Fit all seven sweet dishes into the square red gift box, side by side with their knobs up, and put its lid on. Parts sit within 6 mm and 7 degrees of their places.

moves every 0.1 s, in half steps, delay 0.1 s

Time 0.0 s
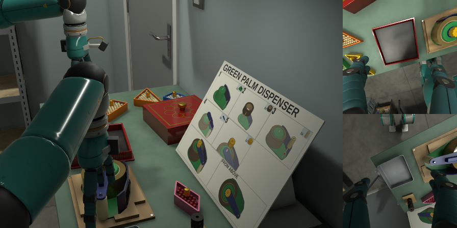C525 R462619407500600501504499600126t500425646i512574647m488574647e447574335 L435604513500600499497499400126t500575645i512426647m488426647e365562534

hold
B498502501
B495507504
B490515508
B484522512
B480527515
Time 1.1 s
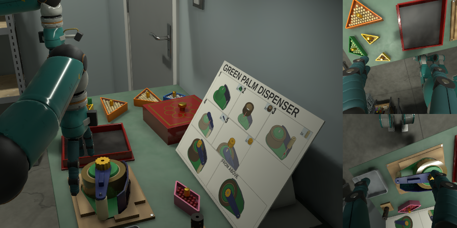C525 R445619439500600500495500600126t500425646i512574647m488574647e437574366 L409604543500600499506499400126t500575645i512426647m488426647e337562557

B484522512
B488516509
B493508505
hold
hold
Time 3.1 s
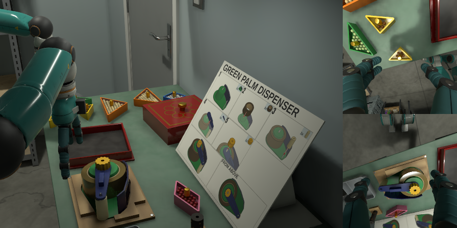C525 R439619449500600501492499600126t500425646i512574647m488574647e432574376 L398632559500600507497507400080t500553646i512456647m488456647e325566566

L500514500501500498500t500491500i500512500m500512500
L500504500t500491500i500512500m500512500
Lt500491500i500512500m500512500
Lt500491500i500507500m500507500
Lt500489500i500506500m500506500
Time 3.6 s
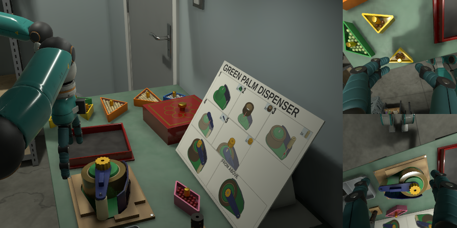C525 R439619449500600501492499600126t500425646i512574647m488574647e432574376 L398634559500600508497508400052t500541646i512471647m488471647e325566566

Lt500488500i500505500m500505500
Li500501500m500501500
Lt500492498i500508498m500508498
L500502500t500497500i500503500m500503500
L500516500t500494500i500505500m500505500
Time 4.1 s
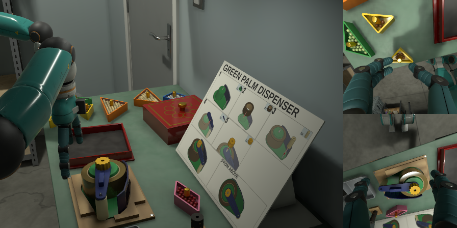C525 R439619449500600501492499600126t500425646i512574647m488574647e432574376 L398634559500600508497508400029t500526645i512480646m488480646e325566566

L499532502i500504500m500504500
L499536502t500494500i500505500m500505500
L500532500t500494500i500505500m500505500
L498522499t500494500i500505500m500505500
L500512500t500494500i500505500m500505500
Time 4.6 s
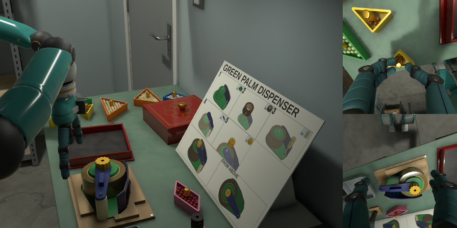C525 R439619449500600501492499600126t500425646i512574647m488574647e432574376 L398642559500600508497508400016t500518646i512485647m488485647e326566566

L500506500t500494500i500505500m500505500
Lt500494500i500505500m500505500
Lt500494500i500505500m500505500
Lt500498500i500501500m500501500
Lt500496497i500503498m500503498
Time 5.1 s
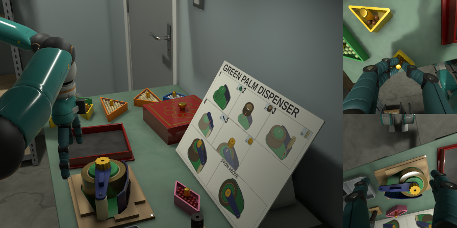C525 R439619449500600501492499600126t500425646i512574647m488574647e432574376 L398643559500600508497508400005t500512647i512490647m488490647e326566566

Lt500494497i500504498m500505498
hold
Lt500494498i500504499m500505498
Lt500496498i500503499m500504498
hold
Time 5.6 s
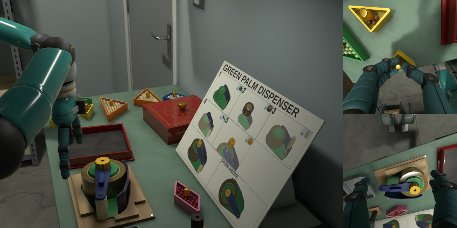C525 R439619449500600501492499600126t500425646i512574647m488574647e432574376 L398643559500600508497508400003t500511645i512491646m488490647e326566566

Lm500504499
hold
L500498500
L501488498500498500500
L504476493500492500500
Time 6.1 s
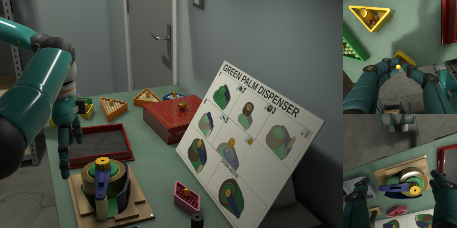C525 R439619449500600501492499600126t500425646i512574647m488574647e432574376 L398642559500600508497508400003t500511645i512491646m488491647e326566566

L514468474500476500500
L528464452500460500500e541516521
L540468433500448500500
L546476423500440500500t500495499
L548482417499436502500i500503499m500505498
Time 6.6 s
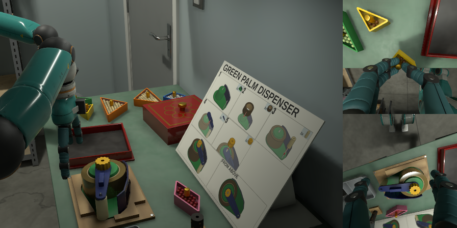C525 R439619449500600501492499600126t500425646i512574647m488574647e433574376 L405634547498600508530508405003t500511645i512491646m488491647e334569570

L552486414500434500500t500494498i500504499
L552488414500434500500e655610520
L552492414500434500500e652590492
L552494414500434500500e631548469
L551496412500434500500e605510460
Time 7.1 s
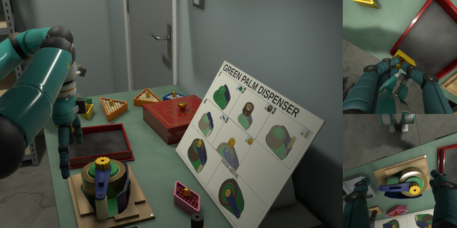C525 R439620449500600500492500600126t500425646i512574647m488574647e432574376 L418631523493600504579508439003t500511646i512491647m488491647e371592576

L548498412500434500500e588486454
L547500414500434500500e578482452
L543504423498442499500e564488455
L539506435498450499500
L526510455498464499500t500495498i500503499
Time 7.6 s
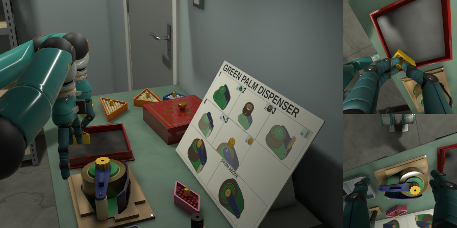C525 R439619449500600501492499600126t500425646i512574647m488574647e433574376 L432631499491600500599509496003t500511646i512491647m488491647e399591561

L514514474498478499500t500496498i500502499m500504498
L507510488498488499500
hold
L500502500
hold
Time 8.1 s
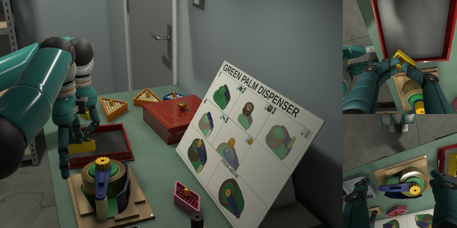C525 R439619449500600501492499600126t500425646i512574647m488574647e432574376 L434633495491600498599509507003t500511646i512491647m488491647e401592559

hold
L498502499498500496500
L495508497495500492500
L494512498497500493500
L498512499
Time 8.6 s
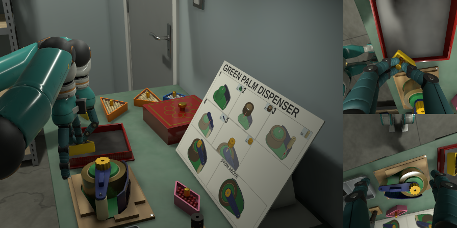C525 R439619449500600501492499600126t500425646i512574647m488574647e432574376 L433635495495600496600506507003t500511646i512491647m488491647e400592561

L500514500
L500518500
L500520500
L500518500
L500516500
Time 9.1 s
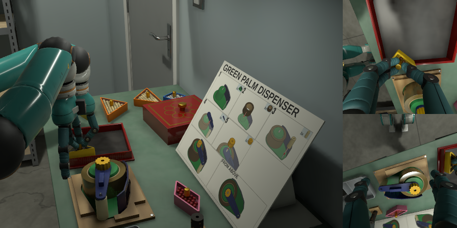C525 R439619449500600501492499600126t500425646i512574647m488574647e432574376 L433639495495600496600505507003t500511646i512491647m488491647e399594561

L500514500
L500510500
L500506500
hold
hold
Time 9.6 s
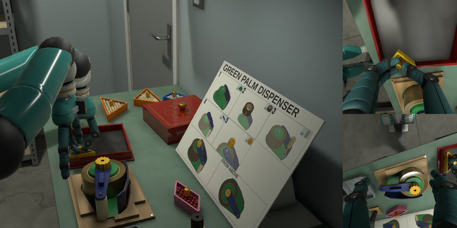C525 R439619449500600501492499600126t500425646i512574647m488574647e432574376 L433641495495600496600505507003t500511646i512491647m488491646e399595561

Lt500497499
L500500500t500499500i500501500m500501500
Lt500501500i500499500m500499500
Lt500502500i500498500m500498500
L500500500t500503500i500496500m500497500
L500496500t500504500i500495500m500496500
L500482500t500509500i500488500m500489500
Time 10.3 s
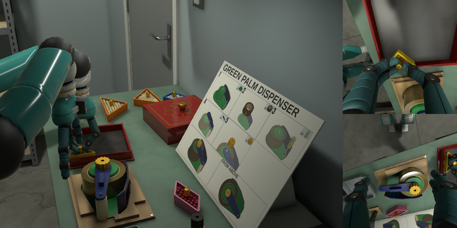C525 R439619449500600501492499600126t500425646i512574647m488574647e432574376 L433641495495600496600505507010t500515646i512488647m488488647e399595561

L500468500t500509500i500489500m500489500
L498460506m500492500
L498458518500502500500
L494470543500504500500
L490484572500508500500
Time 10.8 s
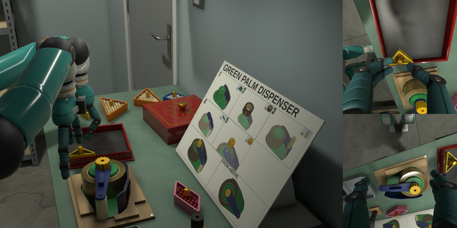C525 R439619449500600501492499600126t500425646i512574647m488574647e432574376 L433632500495600496600505506029t500524646i512477647m488477647e396592563

L486492593502510501500
L485496602503510502500
L484498604502510501500
L484498604502512501500
L486498605502512501500
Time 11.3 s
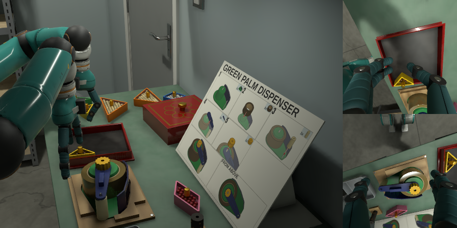C525 R439619449500600501492499600126t500425646i512574647m488574647e432574376 L429631524494600497600506497030t500524646i512477647m488477647e380589572

L486502605503510502500
L485502602503510502500
L485504602502512501500
L486506605502512501500
L485506602502510501500
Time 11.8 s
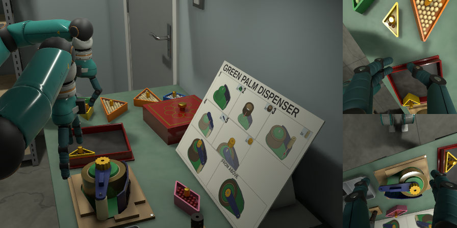C525 R439619449500600501492499600126t500425646i512574647m488574647e432574376 L426631553493600499599507486030t500524646i512477647m488477647e361585577

L487508591502508501500
L490510576503508499500
L493512552503506499500
L495512530502504501500
L499510513
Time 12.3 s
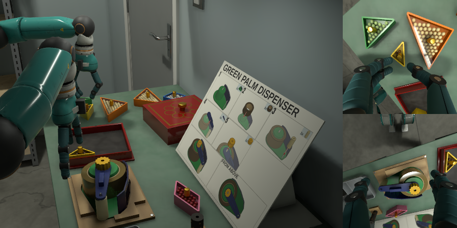C525 R439619449500600501492499600126t500425646i512574647m488574647e432574376 L423634574492600501598508479030t500524646i512477647m488477647e353581577

hold
hold
hold
hold
L501516498501500498500t500495500i500504500m500504500
L501532498t500494500i500505500m500505500
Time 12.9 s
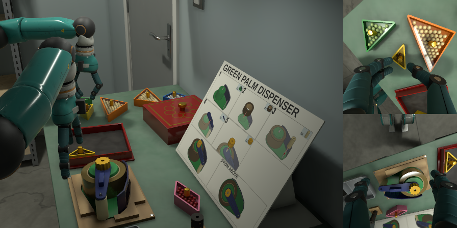C525 R439619449500600501492499600126t500425646i512574647m488574647e432574376 L423636574493600501598508479028t500523646i512478647m488478647e352581577

L500536500t500494500i500505500m500505500
L500530500t500494500i500505500m500505500
L500520500t500494500i500505500m500505500
L500510500t500494500i500505500m500505500
L500504500t500494500i500505500m500505500
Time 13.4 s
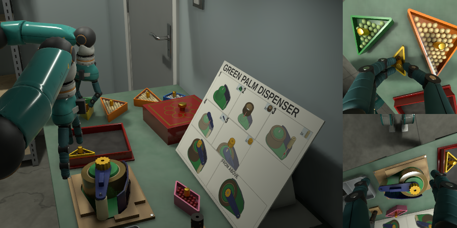C525 R439619449500600501492499600126t500425646i512574647m488574647e432574376 L423643574493600502598507479010t500513646i512486647m488486647e352582577

Lt500494500i500505500m500505500
Lt500494500i500505500m500505500
Lt500497498i500502499m500501499
Lt500495497i500504498m500504498
Lt500493496m500505497
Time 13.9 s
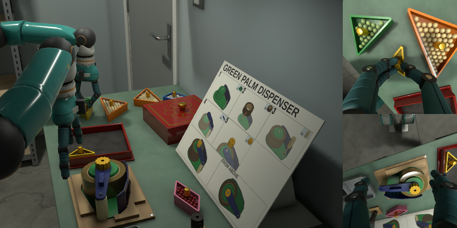C525 R439619449500600501492499600126t500425646i512574647m488574647e432574376 L423643574493600501598507479004t500509646i512488647m488488647e352582577

Li500505498m500505498
hold
hold
L502486497
L505470489500498500500
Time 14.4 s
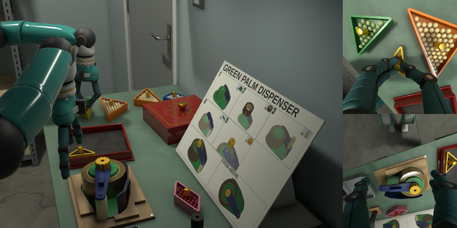C525 R439619449500600501492499600126t500425646i512574647m488574647e432574376 L423643574493600502598507479003t500509645i512489647m488489646e352582577

L513462468500496500500
L525462445502492501500
L534466427502490501500
L539474416500490500500e561520496
L539482411500490500500e570514490
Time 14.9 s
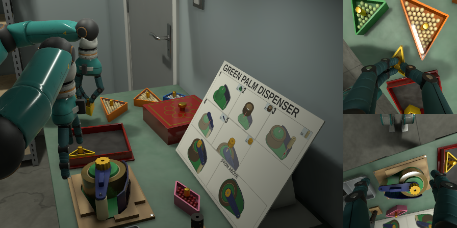C525 R439619449500600501492499600126t500425646i512574647m488574647e432574376 L429633561493600502599508486003t500509645i512489647m488489646e359585577

L540484410500488500500e575518486
L540490410500488500500e578520481
L540494410500488500500
L540496410499488502500
L539498411499490502500
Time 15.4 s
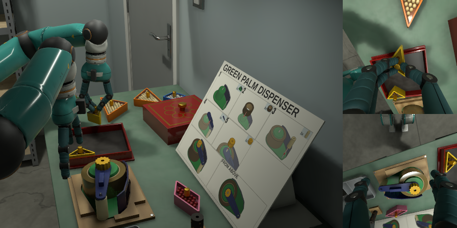C525 R439619449500600501492499600126t500425646i512574647m488574647e432574376 L441630533492600501600508498003t500509645i512489647m488489646e384591571

L535504423500490500500e563500464
L529508435500492500500e545492469
L519510455500494500500e530496479
L510514476
L505510492
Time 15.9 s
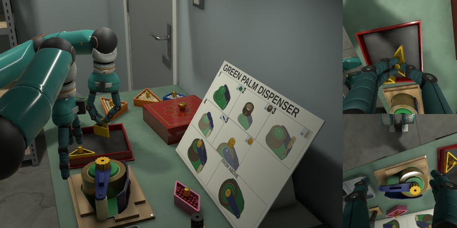C525 R439619449500600501492499600126t500425646i512574647m488574647e432574376 L447632518491600501600509504003t500509645i512489647m488489646e396591563

L501504498498500499500
hold
hold
L502502501501500503500
L503506502
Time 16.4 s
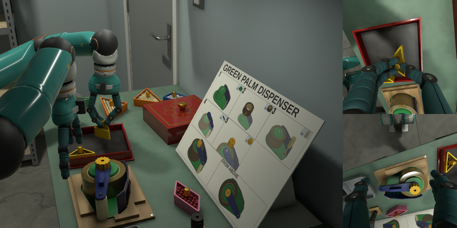C525 R439619449500600501492499600126t500425646i512574647m488574647e432574376 L448632517491600501600509504003t500509645i512489647m488489646e396591563

L503510499
L500514500
L500518500
L500520500
L500522500t500495498
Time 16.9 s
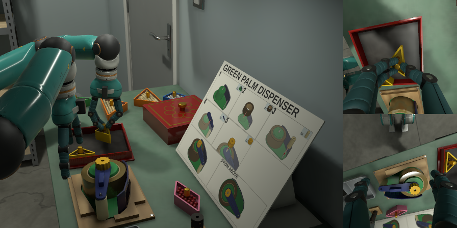C525 R439619449500600501492499600126t500425646i512574647m488574647e432574376 L448637518490600501599510504003t500509645i512489647m488489646e396593563

L500522500
L500518500
L500514500
L500510500
L500506500
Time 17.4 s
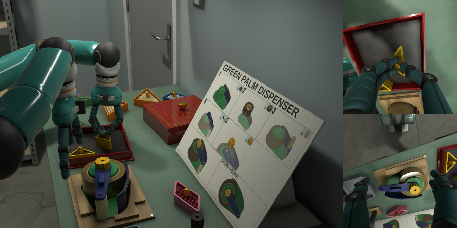C525 R439619449500600501492499600126t500425646i512574647m488574647e432574376 L448641518490600501599510504003t500509645i512489647m488489646e396594564

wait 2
Lt500496499i500504499m500504499
Lt500499500i500501500m500501500
Lt500501500i500499500m500499500
Lt500502500i500498500m500498500
Lt500503500i500496500m500496500
L500496500t500504500i500495500m500495500
L500484500t500513500i500487500m500487500
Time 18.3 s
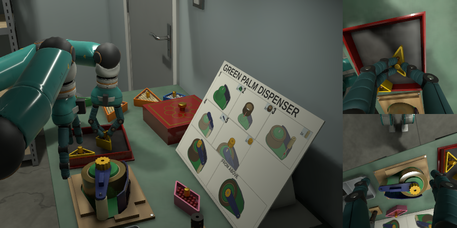C525 R439619449500600501492499600126t500425646i512574647m488574647e433574376 L448641518490600501599510504010t500512646i512485647m488485647e396594564

L500470500i500490500m500491500
L498460503i500495500m500495500
L495458511500498500500
L483468534500494500500
L468482558500490500500
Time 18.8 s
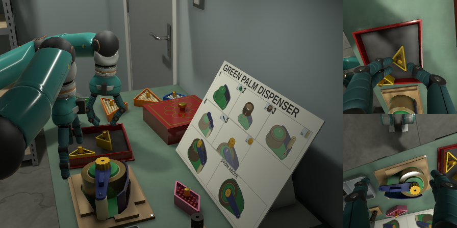C525 R439619449500600501492499600126t500425646i512574647m488574647e432574376 L446632521490600501599510506030t500524646i512477647m488477647e394591565

L459492576500488500500
L456496586500486500500
L454496589500486500500
L452498591500484500500
L452498591500484500500
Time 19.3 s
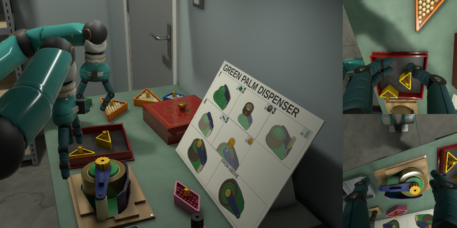C525 R439619449500600501492499600126t500425646i512574647m488574647e433574376 L434631544491600499598509519030t500524646i512477647m488477647e373587575

L452498591500486500500
L452500591500486500500
L454502589500484500500
L454502589500484500500
L454502589500486500500
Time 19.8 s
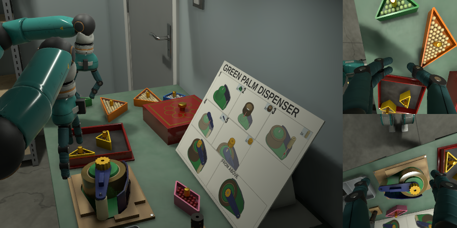C525 R439619449500600501492499600126t500425646i512574647m488574647e433574376 L422631569492600497594509533030t500524646i512477647m488477647e352582577

L454504589500486500500
L455506587500486500500e457490497
L460508579501486498500e466496498
L467510564501488498500
L475512543502492501500
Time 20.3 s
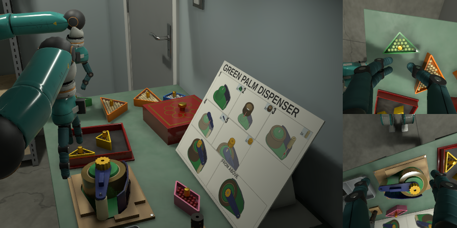C525 R439620449500600501492499600126t500425646i512574647m488574647e433574376 L410633591493600496589508545030t500524646i512477647m488477647e342579576

L487512525
L495508511500498500500
hold
L500500500
hold
L500504500t500494500i500505500m500505500
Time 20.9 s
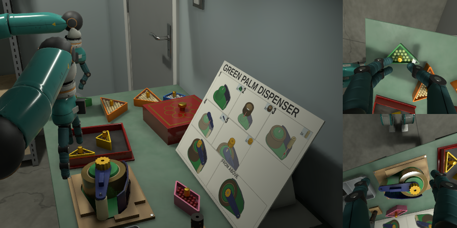C525 R439619449500600501492499600126t500425646i512574647m488574647e432574376 L408634594493600496588508547030t500524646i512477647m488477647e341579575

L500520500i500506500
L500534500t500494500i500506500m500505500
L500536500t500494500i500506500m500505500
L500532500t500494500i500506500m500505500
L500520500t500494500i500506500m500505500
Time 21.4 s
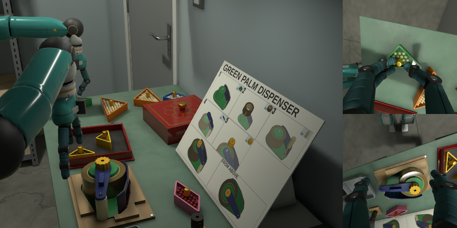C525 R439619449500600501492499600126t500425646i512574647m488574647e432574376 L408642594493600496588508547013t500515646i512485647m488484647e341579575

L500510500t500494500i500506500m500506500
L500504500t500494500i500506500m500506500
Lt500499499i500501499m500506499
Lt500497499i500503499m500501500
Lt500493497i500505498m500503499
Lt500491497i500506498m500504498
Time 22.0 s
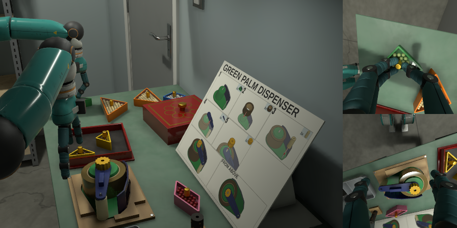C525 R439619449500600501492499600126t500425646i512574647m488574647e432574376 L408643594493600496588508547004t500510646i512489647m488489647e341579575

Lt500492497
Lt500493497i500506498
Lt500495498
Li500505498
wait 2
L501482498503506499500
L500464496503514499500
L509452482500530500500
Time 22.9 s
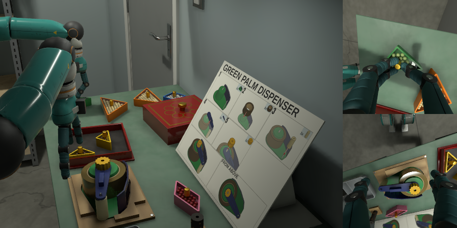C525 R439619449500600501492499600126t500425646i512574647m488574647e432574376 L408641594493600497590508544003t500510646i512490647m488489647e340578575

L520450465499548502500
L531460444499560502500
L540472426500566500500t500494497i500505498m500505498
L544480414500570500500
L548486409500572500500
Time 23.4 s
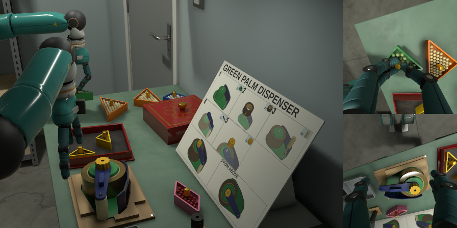C525 R439619449500600501492499600126t500425646i512574647m488574647e433574376 L415631583492600500600508501003t500509646i512490647m488489647e345579576

L550490409500570500500
L550492409499568502500
L550494406499570502500
L550496406500570500500e579518491
L550496406500568500500e581514485
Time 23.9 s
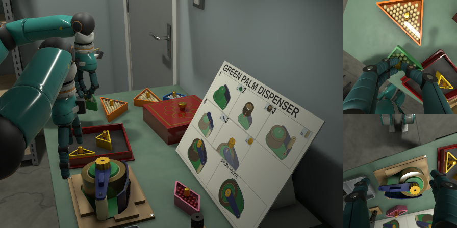C525 R439619449500600501492499600126t500425646i512574647m488574647e432574376 L428628557493600506579509439002t500509646i512490647m488489647e362584576

L551496407500568500500e586510476
L551498407500568500500
L550498406500568500500
L550498406500570500500
L549500408499570502500e573498456
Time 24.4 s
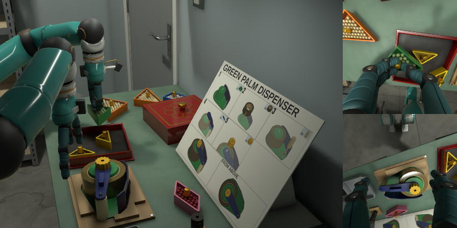C525 R439619449500600501492499600126t500425646i512574647m488574647e432574376 L443627529499600509518509402002t500509646i512490647m488489647e389589567

L548502412500570500500e566490452
L543506416500570500500e556486452
L539512427500564500500e544490459
L531516444498558499500
L519522467498542499500
